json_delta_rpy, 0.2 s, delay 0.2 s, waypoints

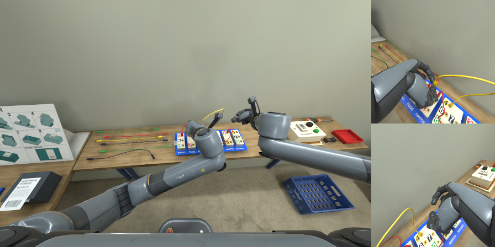R 540 -235 211, 49 53 -69, 62 -77 -15, 7, tips 17 29 108, 25 63 109, 6 44 75, -13 40 66. L 517 -75 165, 56 -45 -70, -53 -84 12, 0, tips 17 -36 108, 25 -56 109, 6 -45 64, -14 -43 56. Base. Head 0 48. Camera 128 -1 624, 67 0 -74, 0 -100 0

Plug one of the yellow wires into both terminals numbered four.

{"right": {"position": {"x": 3.0, "y": -62.6, "z": 21.3}, "rotation": {"roll": -0.5, "pitch": 0.6, "yaw": -11.9}, "thumb": {"thumb_x": 0.1, "thumb_y": -0.1, "thumb_z": 0.4}, "index": {"index_x": 0.2, "index_y": 0.2, "index_z": 0.3}, "middle": {"middle_x": 0.0, "middle_y": 0.1, "middle_z": -0.5}, "ring": {"ring_x": -0.3, "ring_y": 0.0, "ring_z": -0.1}}, "left": {"position": {"x": 12.3, "y": -8.4, "z": -82.5}, "rotation": {"roll": -0.3, "pitch": 0.4, "yaw": 0.8}, "thumb": {"thumb_x": 6.0, "thumb_y": -23.1, "thumb_z": -15.1}, "index": {"index_x": -1.0, "index_y": 20.0, "index_z": -14.8}, "middle": {"middle_x": 0.0, "middle_y": 0.0, "middle_z": -0.1}, "ring": {"ring_x": 0.0, "ring_y": 0.0, "ring_z": -0.1}}}
